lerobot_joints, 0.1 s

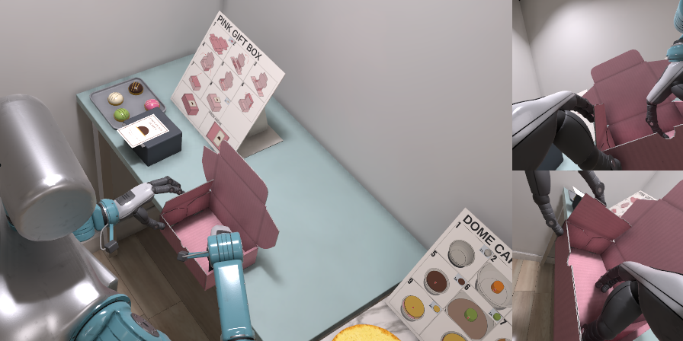R joints 39 25 -49 105 32 -69 19, 481 -62 17, -3 4 -100, 81 58 0, 75, tips 15 2 124, 21 91 126, 4 93 125. L joints 1 23 -34 120 -47 -29 80, 471 83 84, 67 -40 -62, -71 -9 -70, 77, tips 14 1 124, 21 -92 125, 4 -92 125. Torso joints 291. Base. Camera -206 -610 1319, 55 38 -74, 66 -74 11
{"right_j1.pos": 39.1, "right_j2.pos": 25.5, "right_j3.pos": -49.1, "right_j4.pos": 105.1, "right_j5.pos": 32.2, "right_j6.pos": -68.8, "right_j7.pos": 18.8, "right_grip.pos": 78, "right_thumb_x.pos": 14.9, "right_thumb_y.pos": 1.6, "right_thumb_z.pos": 124.4, "right_index_x.pos": 20.9, "right_index_y.pos": 91.4, "right_index_z.pos": 125.7, "right_middle_x.pos": 4.0, "right_middle_y.pos": 92.6, "right_middle_z.pos": 125.0, "left_j1.pos": 0.6, "left_j2.pos": 22.9, "left_j3.pos": -34.4, "left_j4.pos": 120.0, "left_j5.pos": -46.6, "left_j6.pos": -29.3, "left_j7.pos": 80.0, "left_grip.pos": 81, "left_thumb_x.pos": 14.3, "left_thumb_y.pos": 0.7, "left_thumb_z.pos": 123.9, "left_index_x.pos": 21.0, "left_index_y.pos": -91.8, "left_index_z.pos": 125.4, "left_middle_x.pos": 4.1, "left_middle_y.pos": -91.5, "left_middle_z.pos": 125.3, "t1.pos": 291.1, "forward.pos": 0.0, "left.pos": 0.0, "turn_left.pos": 0.0}

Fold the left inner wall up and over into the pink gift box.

{"right_j1.pos": 39.6, "right_j2.pos": 24.9, "right_j3.pos": -49.6, "right_j4.pos": 102.6, "right_j5.pos": 33.7, "right_j6.pos": -69.5, "right_j7.pos": 18.0, "right_grip.pos": 83, "right_thumb_x.pos": 15.0, "right_thumb_y.pos": 1.7, "right_thumb_z.pos": 124.4, "right_index_x.pos": 20.9, "right_index_y.pos": 91.6, "right_index_z.pos": 125.6, "right_middle_x.pos": 4.1, "right_middle_y.pos": 99.6, "right_middle_z.pos": 127.0, "left_j1.pos": 8.6, "left_j2.pos": 28.3, "left_j3.pos": -41.5, "left_j4.pos": 120.6, "left_j5.pos": -36.0, "left_j6.pos": -34.0, "left_j7.pos": 73.1, "left_grip.pos": 78, "left_thumb_x.pos": 15.3, "left_thumb_y.pos": -1.8, "left_thumb_z.pos": 124.3, "left_index_x.pos": 21.3, "left_index_y.pos": -91.9, "left_index_z.pos": 125.4, "left_middle_x.pos": 4.1, "left_middle_y.pos": -91.2, "left_middle_z.pos": 125.2, "t1.pos": 290.6, "forward.pos": -0.1, "left.pos": -0.1, "turn_left.pos": 0.0}
